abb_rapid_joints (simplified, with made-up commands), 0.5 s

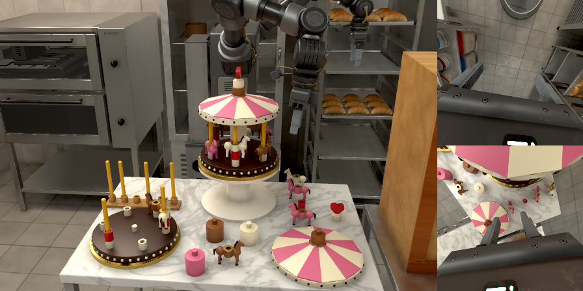R joints 3 132 -26 101 -69 39 105, 272 -653 313, -12 2 -99, 18 98 0, 44. L joints 131 -10 -115 70 -74 48 168, 527 -26 363, 0 0 -100, 0 100 0, 110. Torso joints 825. Base. Camera 213 -1803 755, -13 91 -40, 99 13 -2
T_ROB_R: MoveAbsJ [3.0,131.8,-25.6,100.7,-68.9,39.0,105.1], v10, fine, tool0;
T_ROB_R: g_MoveTo 43.9;
T_ROB_L: MoveAbsJ [130.8,-10.0,-114.9,70.2,-74.4,48.4,167.8], v10, fine, tool0;
T_ROB_L: g_MoveTo 110.0;
Set_torso [825.4];
Set_base [0.0,0.0,0.0];

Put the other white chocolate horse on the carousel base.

T_ROB_R: MoveAbsJ [-2.4,129.2,-10.1,122.2,-64.7,31.4,129.2], v300, fine, tool0;
T_ROB_L: MoveAbsJ [130.8,-10.0,-115.0,70.1,-74.4,48.5,167.7], v10, fine, tool0;
